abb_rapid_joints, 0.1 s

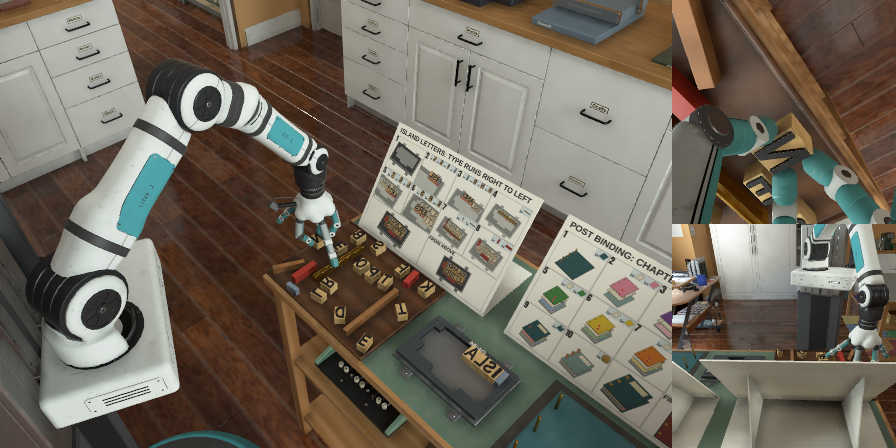R joints -34 48 94 0 38 12, 532 324 51, 0 0 -100, 92 38 0, 27, tips 0 -21 147, 108 -35 134, 12 18 147, -12 18 147, -110 -36 132. Torso joints 727. Base. Camera 288 -684 1057, 21 70 -68, 94 -33 -5
MoveAbsJ [-34.4,48.4,93.6,0.0,37.7,11.8], vmax, fine, tool0;
g_MoveTo 27.2;
Set_thumb [0.0,-21.3,146.7];
Set_index [107.5,-34.9,133.5];
Set_middle [12.3,17.9,146.5];
Set_ring [-12.3,18.0,146.8];
Set_little [-109.7,-35.5,132.2];
Set_torso [727.2];
Set_base [0.0,0.0,0.0];

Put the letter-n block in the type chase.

MoveAbsJ [-33.3,46.8,94.2,0.0,38.9,12.7], vmax, fine, tool0;
g_MoveTo 12.1;
Set_thumb [0.0,-18.3,145.4];
Set_index [105.5,-33.8,135.7];
Set_middle [11.2,15.2,145.4];
Set_ring [-11.9,16.1,146.3];
Set_little [-108.1,-35.7,132.8];
